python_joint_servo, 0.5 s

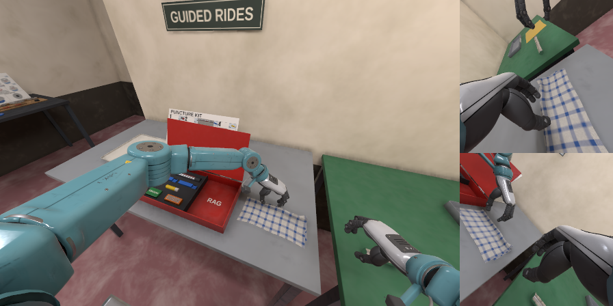R joints 33 72 -51 142 -164 57 -117, 422 -225 163, 29 8 -95, 92 25 30, 41, tips 15 19 125, 21 75 126, 4 75 125. L joints 82 18 -96 71 100 -43 -33, 531 -5 86, 0 -1 -100, -22 97 -1, 45, tips 15 -17 125, 21 -77 126, 4 -77 125. Torso joints 329. Base. Head 19 37. Camera 142 29 598, 75 26 -61, 33 -94 0
right.servo_j([0.579, 1.254, -0.884, 2.477, -2.861, 0.992, -2.037])
right.gripper.move(0.041)
right.move_thumb(0.015, 0.019, 0.125)
right.move_index(0.021, 0.075, 0.126)
right.move_middle(0.004, 0.075, 0.125)
left.servo_j([1.428, 0.312, -1.669, 1.239, 1.741, -0.742, -0.571])
left.gripper.move(0.045)
left.move_thumb(0.015, -0.017, 0.125)
left.move_index(0.021, -0.077, 0.126)
left.move_middle(0.004, -0.077, 0.125)
torso.move(0.329)
base.move(0.000, 0.000, 0.000)
head.move(0.340, 0.653)

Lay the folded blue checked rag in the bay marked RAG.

right.servo_j([0.581, 1.254, -0.885, 2.477, -2.861, 0.993, -2.037])
right.move_thumb(0.015, 0.018, 0.124)
right.move_middle(0.004, 0.076, 0.125)
left.servo_j([1.330, 0.176, -1.568, 0.988, 1.872, -0.913, -1.028])
head.move(0.341, 0.654)
